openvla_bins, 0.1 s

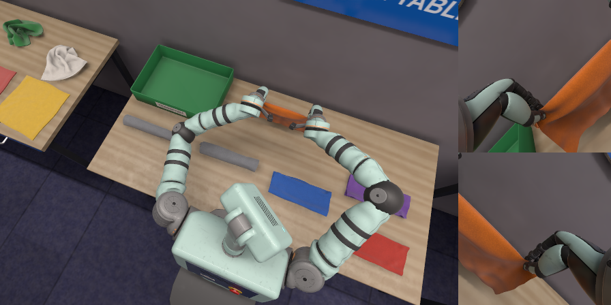R 333 -146 1031, 9 12 99, 37 -92 8, 0, tips 15 29 104, 19 40 105, 3 38 103. L 138 -221 1058, 9 12 99, -38 92 -8, 0, tips 13 -27 104, 17 -39 104, 5 -39 105. Base. Camera 1122, 0 -34 -94

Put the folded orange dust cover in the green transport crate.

128 128 128 128 128 128 1 128 128 128 128 128 128 128 128 128 128 128 128 128 128 128 0 128 128 128 128 128 128 128 128 128 128 128 128
